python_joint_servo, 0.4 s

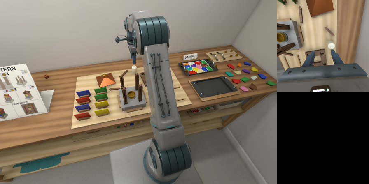R joints 2 40 -3 74 2 67 -91, 665 -36 167, -1 0 -100, 100 -6 -1, 56. Torso joints 527. Camera -4 128 682, 59 -18 -78, -29 -96 0
arm.servo_j([0.029, 0.695, -0.053, 1.286, 0.039, 1.170, -1.592])
arm.gripper.move(0.056)
torso.move(0.527)

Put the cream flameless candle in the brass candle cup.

arm.servo_j([0.057, 0.879, -0.043, 1.125, 0.038, 1.141, -1.608])
